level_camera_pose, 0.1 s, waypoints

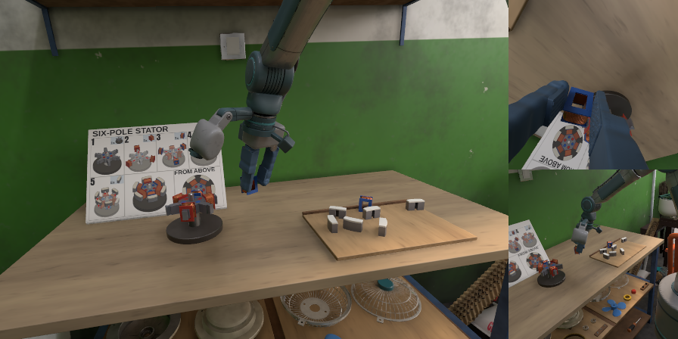R -25 198 592, -22 95 22, -77 -3 -64, 32. Base. Camera 344, -1 27 96, 100 5 0
R494550398478595522423497436032 B500500500

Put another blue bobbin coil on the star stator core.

R481549397472594519438498421000 B500501500
